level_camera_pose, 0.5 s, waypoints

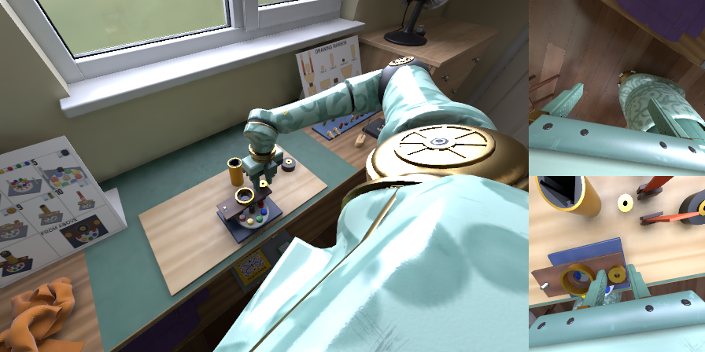R -5 505 402, 0 100 0, 80 0 60, 36. L -308 654 -215, 0 100 0, 61 0 79, 110. Base. Head -52 49. Camera 1327, 0 76 65, 100 0 0
R499626351500600500580500560036 L423664196500600500561500579110 B500500500 E500500

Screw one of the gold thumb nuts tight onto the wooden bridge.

R499626351500600500477500597036
